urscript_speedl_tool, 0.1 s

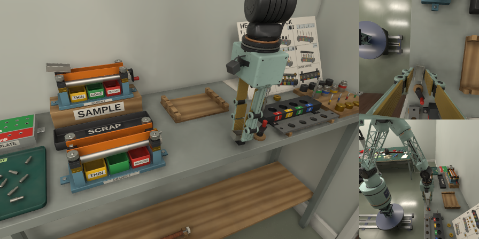R 197 417 584, 0 100 0, -33 0 94, 40. Base. Camera 472, 2 56 83, 100 -3 0

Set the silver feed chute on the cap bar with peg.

speedl(in_tool([-0.001, 0.000, 0.021, 0.00, 0.00, 0.00]), a=5)
rq_move(197)
set_base([0.000, 0.000, 0.00])
